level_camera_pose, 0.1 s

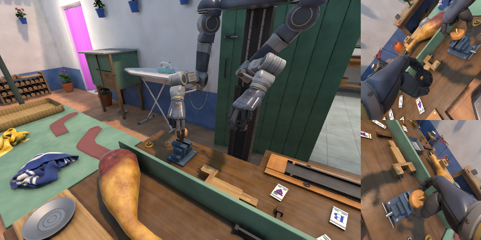R -12 402 658, 0 100 0, -6 0 -100, 67, tips 15 4 125, 24 85 126, 7 86 126, -10 42 57, -22 41 52. L 215 322 565, 0 100 0, 84 0 55, 52, tips 16 -13 124, 24 -79 125, 6 -79 125, -10 -43 56, -22 -42 51. Base. Camera 555, -2 46 89, 100 4 0
R497600415500600500494500400067t500500500i500500500m500500500r500500500l500500500 L554581391500600500584500555052t500500500i500500500m500500500r500500500l500500500 B500500500

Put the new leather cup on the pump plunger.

R497598414500600500494500400075t500498499i500506500m500506499r500499504l501498504 L554581391500600500584500555037t500488499i500505499m501506499
